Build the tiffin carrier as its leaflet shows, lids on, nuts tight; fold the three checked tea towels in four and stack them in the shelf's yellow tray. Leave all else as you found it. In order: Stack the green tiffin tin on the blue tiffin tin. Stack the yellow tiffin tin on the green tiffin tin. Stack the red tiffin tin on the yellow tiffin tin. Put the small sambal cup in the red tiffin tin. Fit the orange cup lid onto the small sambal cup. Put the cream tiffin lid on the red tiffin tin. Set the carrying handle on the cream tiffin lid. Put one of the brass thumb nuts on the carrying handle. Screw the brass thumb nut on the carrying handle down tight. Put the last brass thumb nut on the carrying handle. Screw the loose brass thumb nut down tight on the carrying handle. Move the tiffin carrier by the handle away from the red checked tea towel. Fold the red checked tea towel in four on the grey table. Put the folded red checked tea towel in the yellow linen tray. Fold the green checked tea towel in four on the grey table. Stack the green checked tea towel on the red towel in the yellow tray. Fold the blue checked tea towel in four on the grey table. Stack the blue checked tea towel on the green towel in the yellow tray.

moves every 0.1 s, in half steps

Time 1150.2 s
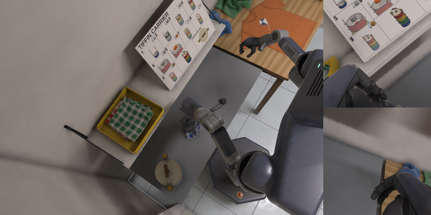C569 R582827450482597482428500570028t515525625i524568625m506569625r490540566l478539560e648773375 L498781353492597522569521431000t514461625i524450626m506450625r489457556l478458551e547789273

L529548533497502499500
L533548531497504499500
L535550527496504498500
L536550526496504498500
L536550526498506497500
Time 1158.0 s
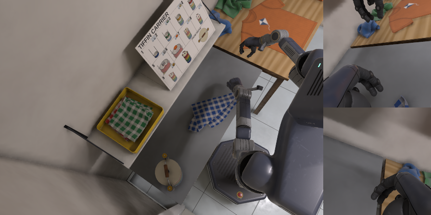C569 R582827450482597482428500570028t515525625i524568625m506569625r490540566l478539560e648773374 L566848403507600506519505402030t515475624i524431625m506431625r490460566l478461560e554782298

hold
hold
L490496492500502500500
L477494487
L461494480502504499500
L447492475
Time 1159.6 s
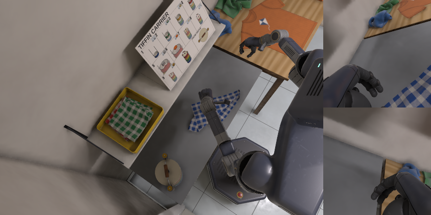C569 R582827450482597482428500570028t515525625i524568625m506569625r490540566l478539560e648773374 L523843385508600506507505400026t515473624i523432625m506433625r490460566l479461560e543788282

L437514477497508502500t500502500
L442520481496508501500
L447522485494510502500m500499500
L452522486495510503500
L463518488497506502500
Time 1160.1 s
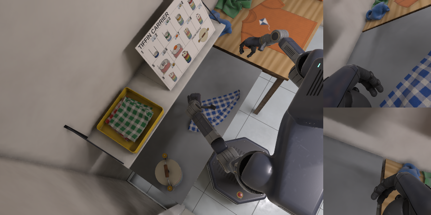C569 R582827450482597482428500570028t515525625i524568625m506569625r490540566l478539560e648773374 L507849380507600501498501400028t515475624i524432625m506432625r490460566l479461559e537786287

L475512490498504501500
L488506493e499496513
L498500497
hold
hold
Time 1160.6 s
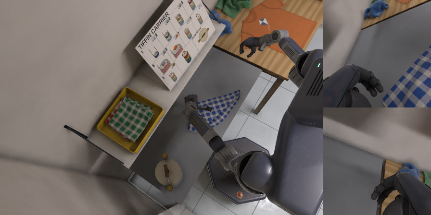C569 R582827450482597482428500570028t515525625i524568625m506569625r490540566l478539560e648773374 L503850379507600500496500400028t515475624i524432625m506432625r490460566l479461559e537785289

L499510503
L499520510500496500500
L501530516499494503500
L500536519499494503500
L501538516501496502500
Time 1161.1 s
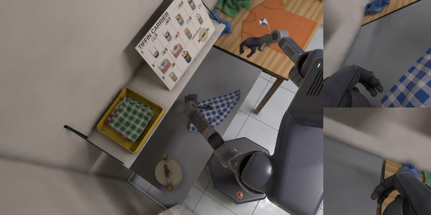C569 R582827450482597482428500570028t515525625i524568625m506569625r490540566l478539560e648773374 L503857383506600499499499400028t515475624i524432625m506432625r490460566l479461559e535783294

L500534512501496502500
L501532504
L500528500
L501520497
L499516496
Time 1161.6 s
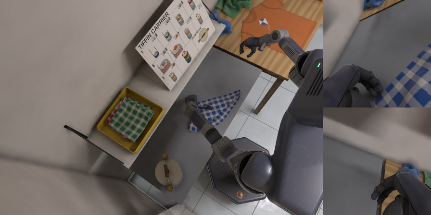C569 R582827450482597482428500570028t515525625i524568625m506569625r490540566l478539560e648773374 L503866385505600499501499400028t515475624i524432625m506432625r490460566l479461559e532781299

L499512496
L501508497
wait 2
Lt500499500
hold
Lt500497500i500504500m500504500
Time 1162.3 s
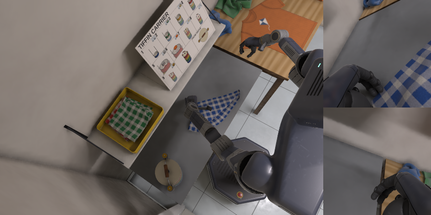C569 R582827450482597482428500570028t515525625i524568625m506569625r490540566l478539560e648773374 L503867385505600500501500400028t515475624i524432625m506432625r490460566l479461559e532780300

Lt500496500m500505500
L502502496i500505500
Lt500496500i500505500m500505500
L502502496i500505500m500505500
Lt500497500i500505500m500505500
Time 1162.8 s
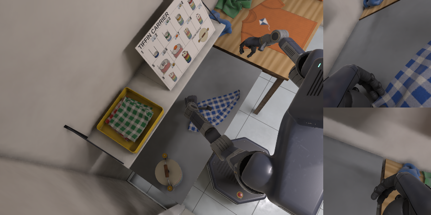C569 R582827450482597482428500570028t515525625i524568625m506569625r490540566l478539560e648773374 L503867385505600500501500400015t515470624i524440625m506440625r490460566l479461559e532780300

Lt500496500i500505500m500505500
Li500505500m500505500
Lt500496500i499505500m500505500
Lt500496500i499506500m500505500
Lt500495500i500506500m500505500
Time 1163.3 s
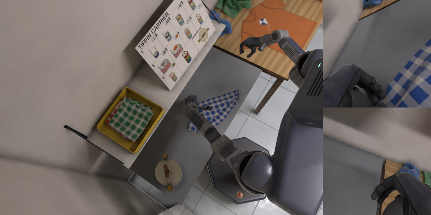C569 R582827450482597482428500570028t515525625i524568625m506569625r490540566l478539560e648773374 L503867385505600500501500400004t515466624i524447626m506447625r490460566l479461559e531780300

Lt500495500i500506499m500505500
Lt500495500i500506498m500505500
Lt500494500m500504500
Lt500493499
Lt500493498i499501500m500503498
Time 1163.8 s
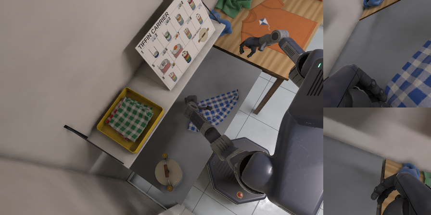C569 R582827450482597482428500570028t515525625i524568625m506569625r490540566l478539560e648773374 L503867385505600500501500400000t516463626i524453624m506451626r490460566l479461559e531780300

Lt500486495i498504499m499507496r500500498l500500498
Lt501480492i497507497m499510494r500500497
Lt501480492l501500497
Lr500500497
Lm497510495r500500497l501500497
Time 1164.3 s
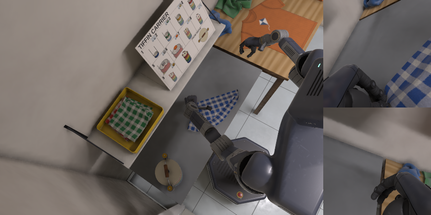C569 R582827450482597482428500570028t515525625i524568625m506569625r490540566l478539560e648773374 L503867385505600500501500400000t517462625i523455624m508451626r490460563l479461556e531780300

L504504495
Lr500500497l500500498
Ll500500498
L504506495r500499497l500500498
Ll500499498
Lr500499498
Lr500499498
Ll500499499
Lr499499499
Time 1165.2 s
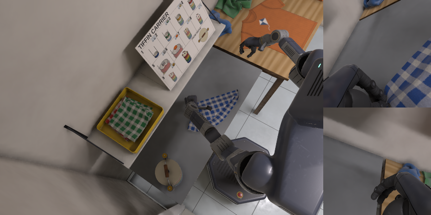C569 R582827450482597482428500570028t515525625i524568625m506569625r490540566l478539560e648773374 L503867385505600500501500400000t516462625i523455624m508451626r490459557l479460552e531780300

Lr499498499l500499499
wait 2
R494502487 L500494493501498497500
R489504476502500499500 L496482491501496497500
R483506463503502498500 L491472489501494497500
R480508456503502498500 L490466485501494494500
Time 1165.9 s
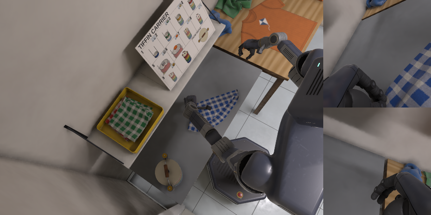C569 R580828446483597483429500570028t515525625i524568625m506569625r490540566l478539560e647775370 L502864384506600500504500400000t516462625i523454624m508451626r490457556l478459551e533782297

R479510454504500499500 L483468475502492496500
R478510455503500498500 L477472469503488498500
R478510455503502498500 L474478464503486498500
R478510455505502497500 L469482460503486498500
R478512455 L469486456503488498500
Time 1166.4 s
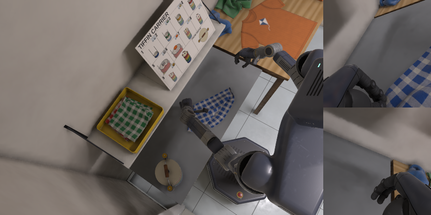C569 R573831434485598487430499571028t515525625i524568625m506569625r490540566l478539560e644779359 L495857376509600504515502401000t517462625i523454624m508451626r490457556l478459551e536785289

R478512455503500498500 L470486458503488498500
R478510455503500498500 L471486457503486498500
R479510454505500497500 L471486457504486499500
R479510454 L471488457504486499500
R478510455503502498500 L473490458502486499500
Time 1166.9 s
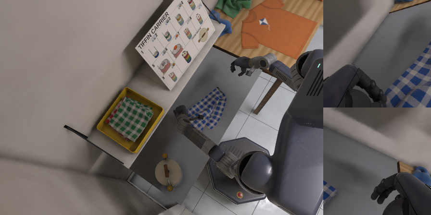C569 R567835422487599490430498571028t515525625i524568625m506569625r490540566l478539560e644779351 L487854365510599509528506404000t517462625i523454624m508451626r490457556l478459551e539788281

R478512455503502498500 L473492458502486499500
R478510455503500498500 L471494459503488501500
R479510457503500498500 L473494458503488501500
R480510458503502498500 L474494460504486499500
R483508463504502499500 L478496467503488501500
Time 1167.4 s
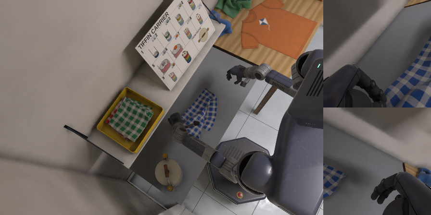C569 R561838411489599494431497572028t515525625i524568625m506569625r490540566l478539560e644779345 L479852355509599513540508409000t517462625i523454624m508451626r490457556l478459551e541789276

R489506472 L485496474500492500500
R495504484 L493496486
hold
hold
hold
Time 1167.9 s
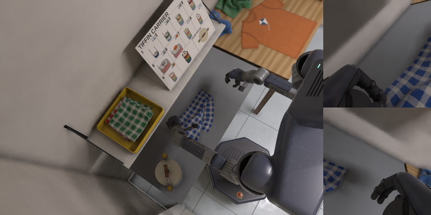C569 R559839407489599495431496573028t515525625i524568625m506569625r490540566l478539560e644778344 L476851351509599513543508410000t517462625i523454624m508451626r490457556l478459551e542789275

R502498499
hold
R502498499
hold
R502498499
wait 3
R492504498502496499500
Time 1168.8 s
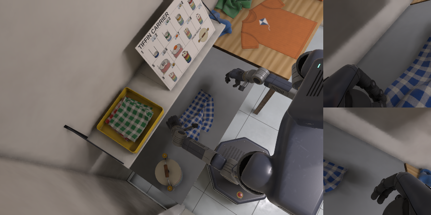C569 R559839408489599495431496572028t515525625i524568625m506569625r490540566l478539560e644778344 L477851351509599513543508410000t517462625i523454624m508451626r490457556l478459551e542789275

R477508498501492497500
R463512498501490497500
R451518499501486497500
R443520497502484499500
R440520496502484499500
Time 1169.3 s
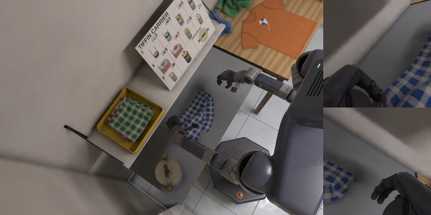C569 R546844408492600495423497563028t515525625i524568625m506569625r490540566l478539560e635784348 L476852351509599513543508410000t517462625i523454624m508451626r490457556l478459551e542789275

R440522496501482497500
R440522496501482497500
R438520497502482499500
R438520497501482497500
R443524497501484497500
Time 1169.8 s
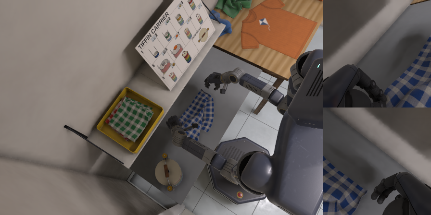C569 R529850407496600493413500549028t515525625i524568625m506569625r490540566l478539560e615789350 L477851351509599513543508410000t517462625i523454624m508451626r490457556l478459551e542789275

R446526497502486499500
R453528498502488499500
R460530498503488501500
R467534498503490501500
R474534498502494499500
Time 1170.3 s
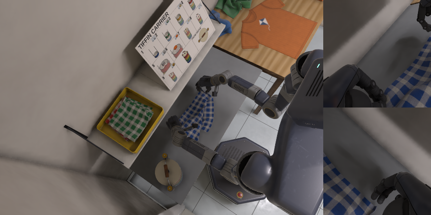C569 R518858407497600494408500539028t515525625i524568625m506569625r490540566l478539560e598789350 L477852351509599513543508410000t517462625i523454624m508451626r490457556l478459551e542789275

R486532497
R496528498
R501522497
R502518499
R502514499
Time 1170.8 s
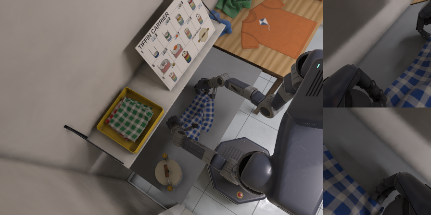C569 R516866407498600495408500539028t515525625i524568625m506569625r490540566l478539560e594789351 L477851351509599513543508410000t517462625i523454624m508451626r490457556l478459551e542789275

R502508499
R502504499
hold
hold
Rt500505500i500496500m500496500
Rt500506500m500495500
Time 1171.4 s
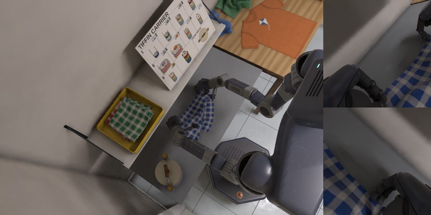C569 R516867407498600495408500539024t515527625i524566625m506567625r490540566l478539560e593789351 L477852351509599513543508410000t517462625i523454624m508451626r490457556l478459551e542789275

Rt500506500i500496500
Rt500505500i500495500m500495500
Rt500505500m500495500
Rt500505500i500495500m500495500
Rt500506500i500495500m500495500
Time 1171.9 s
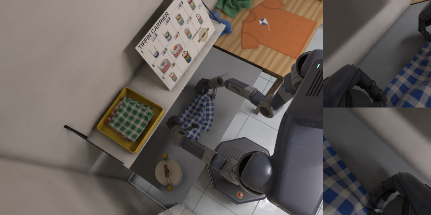C569 R516867407498600495408500539009t515535625i524560625m506559625r490540566l478539560e593789351 L477852351509599513543508410000t517462625i523454624m508451626r490457556l478459551e542789275

Rt500506500i500495500m500495500
Rt500506500i500495500m500495500
Rt500506500i500495500m500495500
Rt500507500i500495500m500494500
Rt500508499i500494500m500494500
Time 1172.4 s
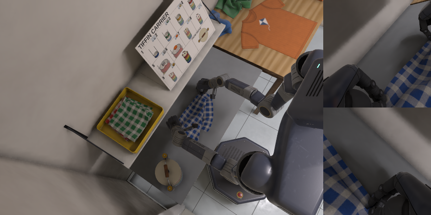C569 R516867407498600495408500539000t516540626i525554626m506553626r490540566l478539560e593789351 L477851351509599513543508410000t517462625i523454624m508451626r490457556l478459551e542789275

Rt499505498i499493498m500493499
Rt500511497i498496499m500496498
Rt500517495i498495498m499493496r500500499l501500498
Rt501523492i498494497m499491494r500500497
Rt501524491i498492497m498489494l501500497
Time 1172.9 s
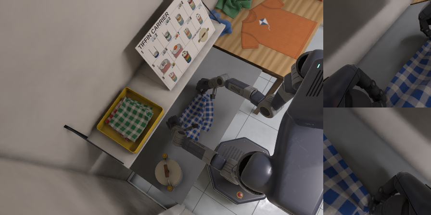C569 R516867407498600495408500539000t515543626i524549625m507553627r490540564l479539558e593789351 L477852351509599513543508410000t517462625i523454624m508451626r490457556l478459551e542789275

R502502499r500500497
Rr500500497l501500497
R502502499m500489494
Rr500500497l500500498
Rl500500498
Rr500501497l500500498
R502504499l500501498
